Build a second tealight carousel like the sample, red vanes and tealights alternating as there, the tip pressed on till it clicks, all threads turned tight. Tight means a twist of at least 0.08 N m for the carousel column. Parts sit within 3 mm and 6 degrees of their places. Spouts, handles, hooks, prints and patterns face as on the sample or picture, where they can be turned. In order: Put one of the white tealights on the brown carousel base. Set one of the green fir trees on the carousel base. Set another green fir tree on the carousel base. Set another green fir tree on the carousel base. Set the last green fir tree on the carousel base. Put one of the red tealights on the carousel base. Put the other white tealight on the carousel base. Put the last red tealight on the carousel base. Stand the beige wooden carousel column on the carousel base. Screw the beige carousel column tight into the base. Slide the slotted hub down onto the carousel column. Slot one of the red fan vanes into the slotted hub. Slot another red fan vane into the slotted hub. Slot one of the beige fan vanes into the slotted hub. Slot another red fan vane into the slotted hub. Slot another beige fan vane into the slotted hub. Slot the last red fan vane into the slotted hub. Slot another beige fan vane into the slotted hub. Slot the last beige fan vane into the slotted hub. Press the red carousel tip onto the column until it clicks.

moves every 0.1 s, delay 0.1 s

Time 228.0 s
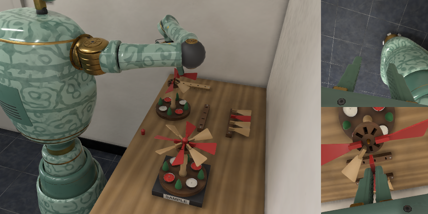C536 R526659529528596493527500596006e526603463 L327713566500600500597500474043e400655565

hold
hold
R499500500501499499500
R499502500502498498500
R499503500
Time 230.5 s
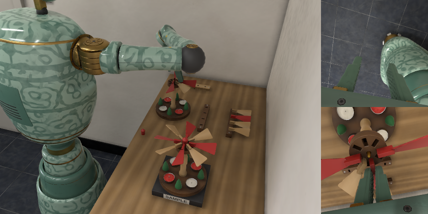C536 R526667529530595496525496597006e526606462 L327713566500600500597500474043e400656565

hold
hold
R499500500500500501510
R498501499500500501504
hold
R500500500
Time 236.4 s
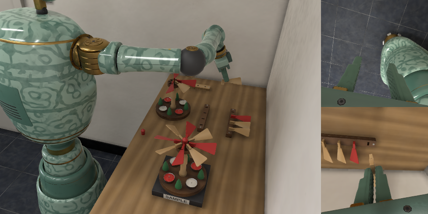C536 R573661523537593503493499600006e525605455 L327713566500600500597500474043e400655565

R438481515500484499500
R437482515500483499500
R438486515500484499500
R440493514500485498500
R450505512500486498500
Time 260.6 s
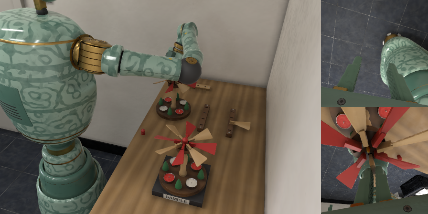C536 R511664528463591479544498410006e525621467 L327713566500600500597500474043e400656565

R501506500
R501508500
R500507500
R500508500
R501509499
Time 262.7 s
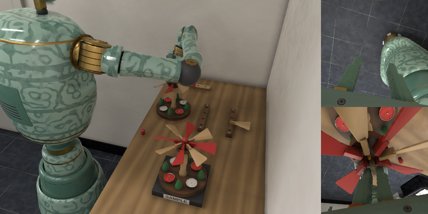C536 R511667528463590479544498410009e525622467 L327713566500600500597500474043e400656565

R517473493508482498500
R529481487509475498500
R543491481510468496500
R552499478511463495500
R557505476510459495500
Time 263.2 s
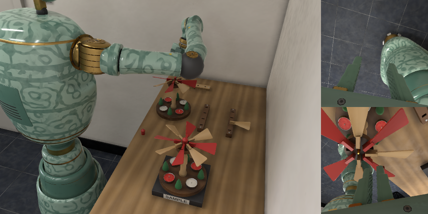C536 R525658521477595481578507438009e526611460 L327713566500600500597500474043e400656565

R558509476508458495500
R558511476506457494500
R558512476504457494500
R557513476502457493500
R555516477500458493500
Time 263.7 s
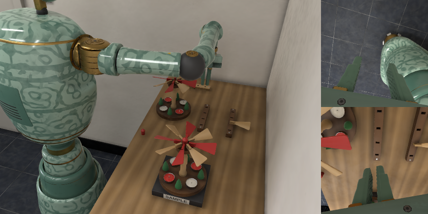C536 R555663508499599484599502510009e525608451 L327713566500600500597500474043e400656565

R549520479499461493500
R544525482497463493500
R536530486496466494500
R528535489495468494500
R521542492494467493500
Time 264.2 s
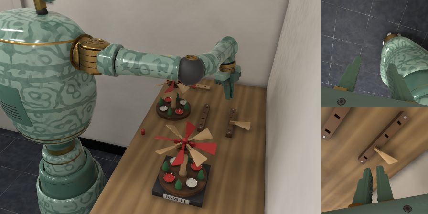C536 R578675498520597486572495570009e524611449 L327713565500600500597500474043e400656565

R516546495493467493500
R509542498494472494500
R504533500495480496500
R500519500497490498500
hold
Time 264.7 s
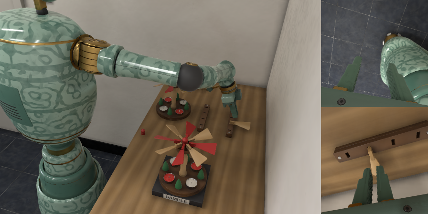C536 R585694496535593488534499594009e524617449 L327713566500600500597500474043e400656565

hold
hold
R500507500501499500508
R500514500
R500514499
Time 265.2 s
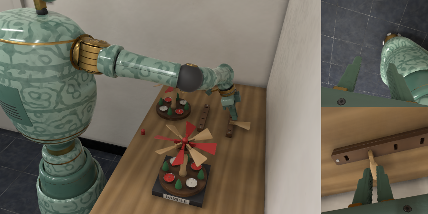C536 R585696496536593489531499595017e524617450 L327713566500600500597500474043e400656565

R500509500
hold
hold
hold
R500500500500500500483
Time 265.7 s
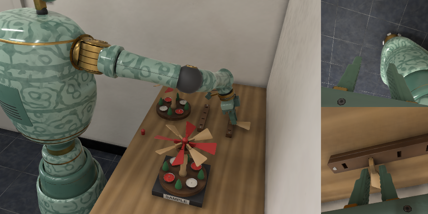C536 R585701496536593489530499595017e524619451 L327713566500600500597500474043e400656565

hold
hold
hold
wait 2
R499492500500501500500
R499483500502504500500
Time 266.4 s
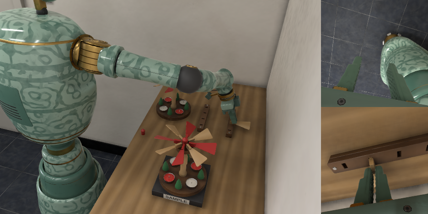C536 R585701496536593489530499595006e524619451 L327713565500600500597500474043e400656565

R499473500507514501500
R498466501513525501500
R496459502516535503500
R495454504518541504500
R493452505518544505500
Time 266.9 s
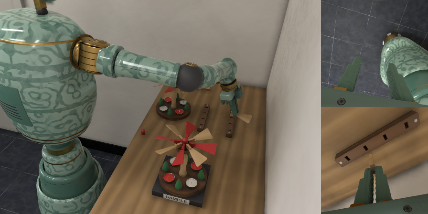C536 R584687496531595493560486579006e523614446 L327713565500600500597500474043e400656565

R490452505517545506500
R487453507516545507500
R484455510515544507500
R479458513514545508500
R473462516513545509500
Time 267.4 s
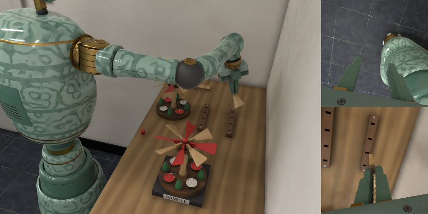C536 R578662500519598503598481505006e522609442 L327713565500600500597500474043e400656565

R467469518512545511500
R462477521511545512500
R458487524509545513500
R456495525508545513500
R456499526507546514500
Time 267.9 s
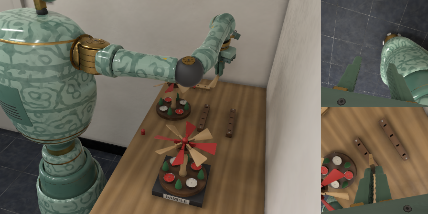C536 R561647511507599514571505429006e522607441 L327713565500600500597500474043e400656565

R455500525507546515500
R455501526506545517500e501501503
R455502526505544517500
R455502526503544518500
R455505525502544519500
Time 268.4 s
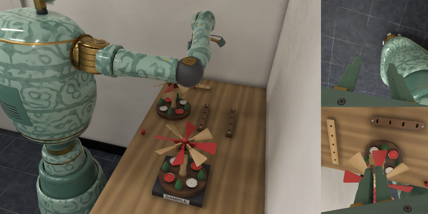C536 R535647526495597525485523404006e523609444 L327713566500600500597500474043e400656565

R456509525501544520500
R459514524500543521500
R467521519500539520500
R477526513499533517500
R488523507499521511500
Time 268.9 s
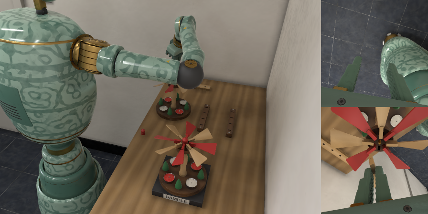C536 R516654538483593534418506443006e523615448 L327713566500600500597500474043e400656565

R495516502500510506500
R499508500
R500504499
hold
R500500500
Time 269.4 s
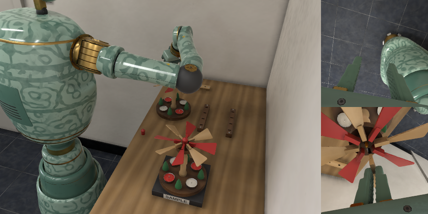C536 R514660539480591536411499455006e523617447 L327713565500600500597500474043e400656565

hold
hold
R500500500
R501501501499501500500
R502503501498502501500
R502504501
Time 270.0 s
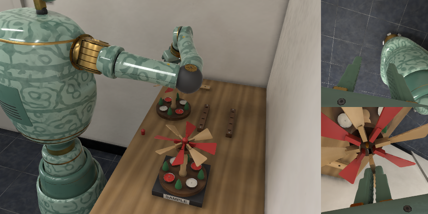C536 R514661539480592535410498456006e523617448 L327713566500600500597500474043e400656565

R501505500
R500506499
R500506499
R500505500
R500505500
